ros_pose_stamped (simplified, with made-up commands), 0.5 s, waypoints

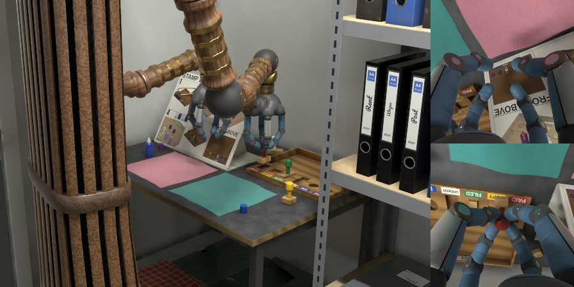R 559 104 123, 1 -2 -100, 41 91 -2, 17, tips 0 -19 178, 18 0 178, 0 18 178, -18 0 178. L 441 279 131, 0 -1 -100, -56 83 -1, 49, tips 0 34 179, 33 0 179, 0 -34 179, -34 0 179. Base. Camera -583 -1586 841, 46 82 -33, 87 -49 1
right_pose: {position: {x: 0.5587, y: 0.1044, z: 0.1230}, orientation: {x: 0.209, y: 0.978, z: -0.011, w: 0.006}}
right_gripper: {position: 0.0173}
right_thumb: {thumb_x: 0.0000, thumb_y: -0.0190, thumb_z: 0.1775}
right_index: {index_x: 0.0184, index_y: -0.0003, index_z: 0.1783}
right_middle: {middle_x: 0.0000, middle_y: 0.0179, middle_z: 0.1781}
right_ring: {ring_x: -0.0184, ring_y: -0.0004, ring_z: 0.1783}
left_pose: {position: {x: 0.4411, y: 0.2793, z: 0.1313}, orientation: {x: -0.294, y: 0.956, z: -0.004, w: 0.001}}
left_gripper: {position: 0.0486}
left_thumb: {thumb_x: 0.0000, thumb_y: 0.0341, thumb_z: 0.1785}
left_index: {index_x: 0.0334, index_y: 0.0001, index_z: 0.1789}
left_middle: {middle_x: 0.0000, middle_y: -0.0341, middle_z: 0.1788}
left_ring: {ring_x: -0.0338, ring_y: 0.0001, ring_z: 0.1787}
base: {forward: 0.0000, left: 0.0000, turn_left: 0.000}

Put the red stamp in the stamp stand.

right_pose: {position: {x: 0.5910, y: 0.1520, z: 0.0909}, orientation: {x: 0.274, y: 0.962, z: -0.003, w: 0.005}}
right_gripper: {position: 0.0023}
right_thumb: {thumb_x: 0.0000, thumb_y: -0.0053, thumb_z: 0.1698}
right_index: {index_x: -0.0047, index_y: -0.0001, index_z: 0.1641}
right_middle: {middle_x: 0.0000, middle_y: -0.0039, middle_z: 0.1652}
right_ring: {ring_x: 0.0046, ring_y: -0.0001, ring_z: 0.1641}
left_pose: {position: {x: 0.4402, y: 0.2825, z: 0.1288}, orientation: {x: -0.291, y: 0.957, z: 0.001, w: -0.002}}
left_gripper: {position: 0.0487}
left_index: {index_x: 0.0327, index_y: 0.0001, index_z: 0.1788}
left_middle: {middle_x: 0.0000, middle_y: -0.0342, middle_z: 0.1788}
left_ring: {ring_x: -0.0339, ring_y: 0.0001, ring_z: 0.1786}
